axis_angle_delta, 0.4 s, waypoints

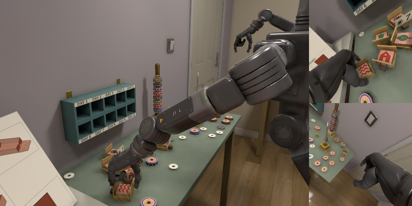R 420 -321 405, 0 0 -100, 87 50 0, 35, tips 15 13 124, 15 81 126, 6 43 74, -10 40 66, -22 39 59. L 221 674 46, 0 0 -100, -75 -66 0, 44, tips 15 -6 124, 15 -87 125, 6 -43 74, -10 -41 65, -21 -39 59. Base. Camera -317 993 499, 73 -61 -29, -64 -77 -1

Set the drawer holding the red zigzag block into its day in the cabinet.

right position: 0.0 0.0 0.0; gripper: 3.5; thumb: -0.1 0.0 0.0; index: 0.0 0.0 0.0; middle: 0.0 0.1 -0.1; ring: 0.0 0.0 0.0; little: 0.0 0.0 0.0
left position: 0.0 0.0 0.0; gripper: 1.9; thumb: 0.1 -2.4 -0.3; index: 0.2 2.3 -0.3; middle: 0.0 0.0 -0.3; ring: 0.0 0.0 -0.3; little: 0.1 0.0 -0.3
base: 0.0 0.0 0.0
